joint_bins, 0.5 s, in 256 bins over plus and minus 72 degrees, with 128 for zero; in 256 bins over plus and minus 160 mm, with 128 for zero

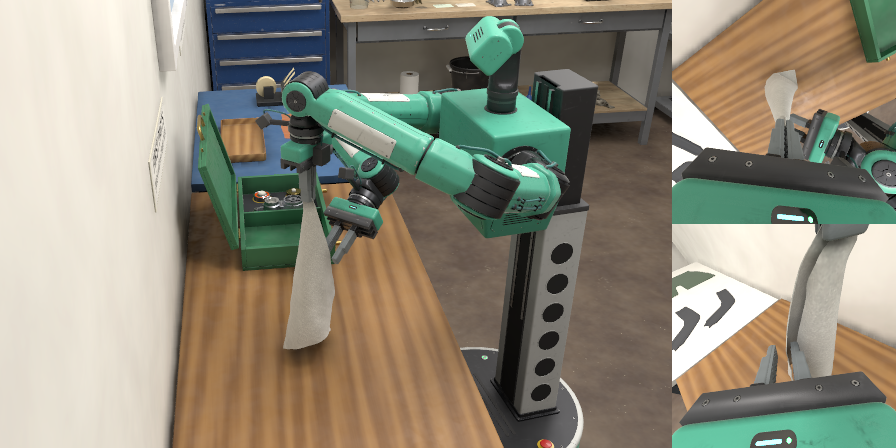R joints 102 -12 -92 83 -133 58 73, 580 341 258, 66 56 -51, 65 -76 1, 20. L joints 122 43 -96 79 -69 110 -9, 617 310 385, 0 -1 -100, -74 -67 1, 2. Torso joints 578. Base. Camera 912 1648 1064, -22 -85 -48, -97 26 -1

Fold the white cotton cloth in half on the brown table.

117 129 119 135 111 129 140 47 128 128 128 128 128 128 128 5 128 128 128 128
